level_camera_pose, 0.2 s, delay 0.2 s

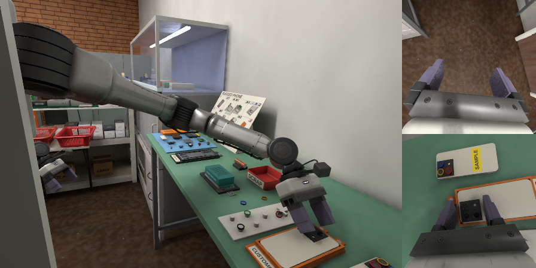R 270 313 408, 29 70 -65, -92 0 -40, 54. L -589 480 852, 62 78 -6, -5 -4 -100, 94. Base. Camera 1208, 1 27 96, 100 -3 0
R568578352529570435408500460054 L353620463562578494495496400094 B500500500

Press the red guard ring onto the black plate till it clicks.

R566573354515576437403498474024
